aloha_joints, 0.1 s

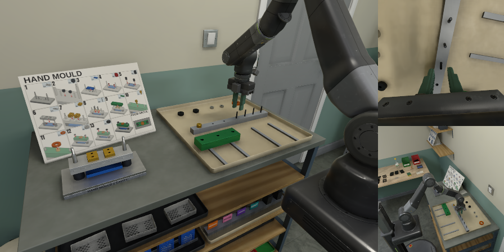R joints 0 51 76 0 53 74, 621 -67 88, 0 0 -100, -96 -26 0, 26. Torso joints 539. Base. Camera -113 575 499, 77 -42 -48, -46 -89 3
[0.004, 0.887, 1.331, 0.000, 0.918, 1.300, 0.23, 0.539, 0.000, 0.000, 0.000]

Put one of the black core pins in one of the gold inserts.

[0.003, 0.915, 1.336, -0.001, 0.884, 1.300, 0.23, 0.539, 0.000, 0.000, 0.000]
